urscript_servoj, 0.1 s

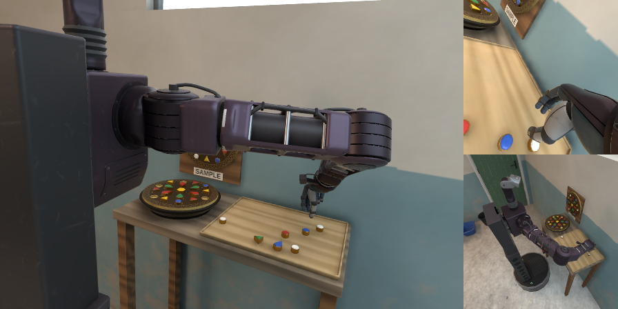R joints 94 79 -118 91 104 -30 -21, 477 -392 59, 0 1 -100, 92 39 0, 32, tips 12 17 104, 20 62 105, 5 61 105, -8 34 55, -17 33 50. Torso joints 681. Base. Camera -351 -411 422, 92 31 -25, 33 -94 7
servoj([1.6449, 1.3808, -2.0645, 1.5926, 1.8139, -0.5255, -0.3585])
rq_move(155)
set_thumb([0.012, 0.017, 0.104])
set_index([0.020, 0.062, 0.105])
set_middle([0.005, 0.061, 0.105])
set_ring([-0.008, 0.034, 0.055])
set_little([-0.017, 0.033, 0.050])
set_torso([0.681])
set_base([0.000, 0.000, 0.0000])

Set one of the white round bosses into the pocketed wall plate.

servoj([1.5709, 1.3862, -2.0174, 1.4690, 2.0049, -0.5425, -0.6030])
set_thumb([0.012, 0.018, 0.104])
set_index([0.020, 0.061, 0.105])
set_middle([0.005, 0.060, 0.105])
set_ring([-0.008, 0.033, 0.055])
set_base([0.000, 0.000, -0.0001])
